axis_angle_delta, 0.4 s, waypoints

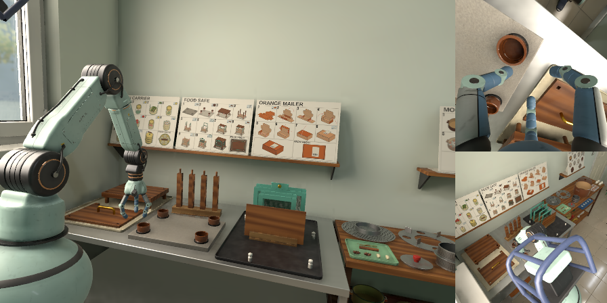R 437 -8 86, -1 0 -100, 0 100 0, 69, tips 0 -43 147, 37 21 147, -37 21 146. Base. Camera -570 -663 533, 96 24 -14, 25 -97 5

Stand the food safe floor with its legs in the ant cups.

position: 3.0 4.9 0.2; rotation: 0.28 -0.27 -0.92 21.1; gripper: 5.8; thumb: 0.0 0.7 0.0; index: -0.6 -0.3 0.0; middle: 0.5 -0.3 0.0
